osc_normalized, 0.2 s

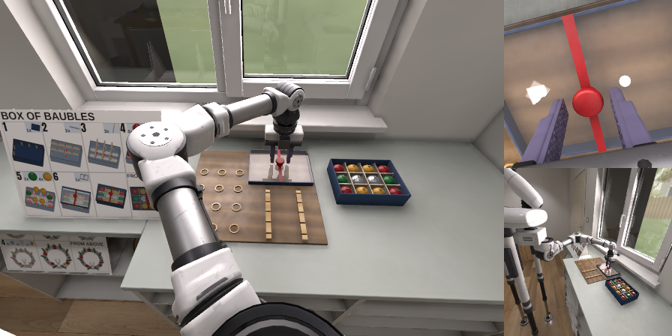R 802 83 52, 0 0 -100, 24 -97 0, 42. Base. Head 16 45. Camera 248 22 560, 68 19 -71, 28 -96 0

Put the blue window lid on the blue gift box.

[0.001, 0.000, -0.038, 0.000, 0.000, 0.000, 0.23, 0.000, 0.000, 0.000, 0.000, 0.000]
